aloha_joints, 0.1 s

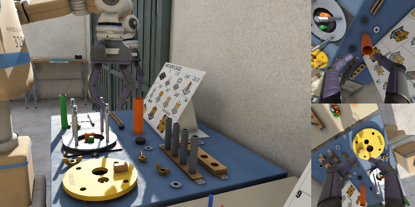R joints 135 44 -127 131 -67 20 21, 307 -300 221, 0 0 -100, -87 50 0, 26, tips 0 -22 146, 0 21 146. L joints 107 -3 -110 64 -69 22 18, 477 47 193, 9 -13 -99, 79 61 -1, 53, tips 0 35 146, 0 -34 147. Torso joints 548. Base. Camera 182 -869 367, 38 89 -24, 92 -38 3
[1.874, -0.052, -1.927, 1.109, -1.196, 0.389, 0.312, 0.42, 0.000, 0.035, 0.146, 0.000, -0.034, 0.147, 2.354, 0.762, -2.217, 2.286, -1.173, 0.350, 0.370, 0.21, 0.000, -0.022, 0.146, 0.000, 0.021, 0.146, 0.548, 0.000, 0.000, 0.000]

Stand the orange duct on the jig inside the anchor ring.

[1.844, -0.066, -1.948, 1.053, -1.176, 0.366, 0.319, 0.41, 0.000, 0.036, 0.146, 0.000, -0.034, 0.146, 2.355, 0.762, -2.217, 2.287, -1.173, 0.351, 0.371, 0.21, 0.000, -0.022, 0.146, 0.000, 0.021, 0.146, 0.548, 0.000, 0.000, 0.000]
